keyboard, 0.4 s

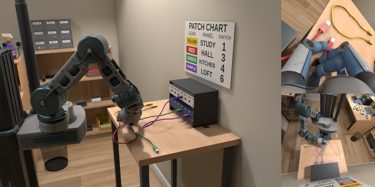R -81 505 1161, -16 64 75, 98 0 20, 7, tips 0 -13 158, -14 0 130, 0 13 160, 23 0 97. Base. Camera 1372, -1 30 95, 100 4 0

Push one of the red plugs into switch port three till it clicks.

> d3 r22 w3 e7 x7
